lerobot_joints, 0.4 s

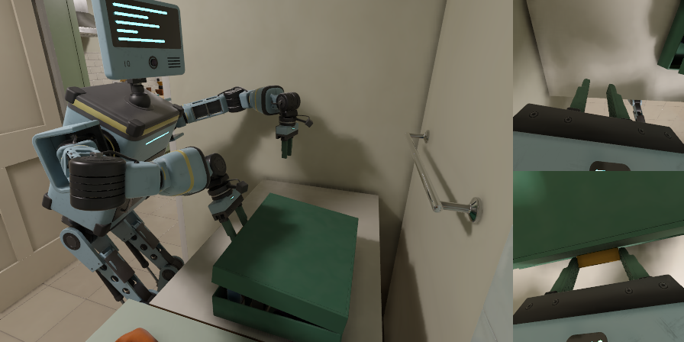R joints 129 50 -109 121 -115 75 88, 516 -230 914, 42 -8 -91, -19 -98 -1, 70. L joints 133 27 -100 69 -76 92 21, 615 193 1023, 0 0 -100, -35 -94 0, 31. Torso joints 398. Base. Camera 689 -949 1389, -16 92 -36, 99 17 0
{"right_j1.pos": 128.9, "right_j2.pos": 49.5, "right_j3.pos": -108.6, "right_j4.pos": 121.5, "right_j5.pos": -114.5, "right_j6.pos": 75.1, "right_j7.pos": 87.7, "right_grip.pos": 64, "left_j1.pos": 133.3, "left_j2.pos": 26.8, "left_j3.pos": -99.8, "left_j4.pos": 69.4, "left_j5.pos": -76.0, "left_j6.pos": 92.4, "left_j7.pos": 21.1, "left_grip.pos": 28, "t1.pos": 398.3, "forward.pos": 0.0, "left.pos": 0.0, "turn_left.pos": 0.0}

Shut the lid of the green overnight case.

{"right_j1.pos": 126.4, "right_j2.pos": 49.0, "right_j3.pos": -109.7, "right_j4.pos": 119.8, "right_j5.pos": -113.9, "right_j6.pos": 72.9, "right_j7.pos": 87.7, "right_grip.pos": 58, "left_j1.pos": 133.3, "left_j2.pos": 27.0, "left_j3.pos": -99.8, "left_j4.pos": 69.6, "left_j5.pos": -76.0, "left_j6.pos": 92.4, "left_j7.pos": 21.2, "left_grip.pos": 28, "t1.pos": 398.9, "forward.pos": 0.0, "left.pos": 0.0, "turn_left.pos": 0.0}
